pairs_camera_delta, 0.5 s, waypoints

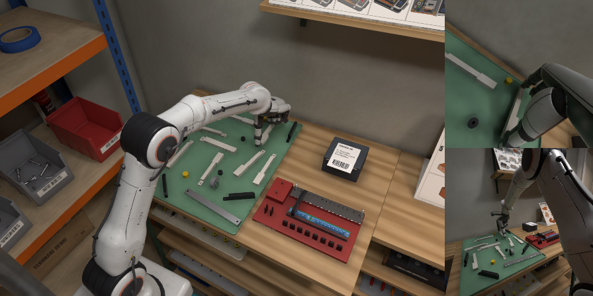R 171 -72 1285, 9 68 73, 52 -66 55, 92, tips 22 -9 177, 21 146 177, 9 62 92, -14 58 82, -31 58 74. Base. Camera 1801, -9 -69 -71

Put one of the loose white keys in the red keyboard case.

position x=-1 y=-2 z=-93 grip=-14 thumb thumb_x=+0 thumb_y=+8 thumb_z=+2 index index_x=+0 index_y=-7 index_z=+2 middle middle_x=+0 middle_y=+2 middle_z=-2 ring ring_x=-1 ring_y=+3 ring_z=-3 little little_x=+0 little_y=+1 little_z=-1 | base forward=+0 left=+0 turn_left=+0.0
